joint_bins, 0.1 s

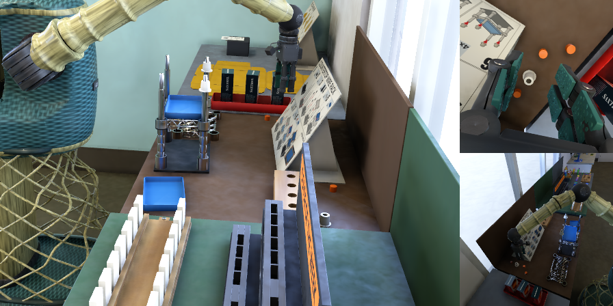R joints 126 0 45 75 -38 -67 31, 826 120 152, -1 0 -100, -29 96 0, 45. Torso joints 514. Base. Camera 747 -2013 753, -4 93 -38, 100 6 5

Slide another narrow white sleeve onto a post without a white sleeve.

121 124 127 118 127 127 126 102 128 128 128 128
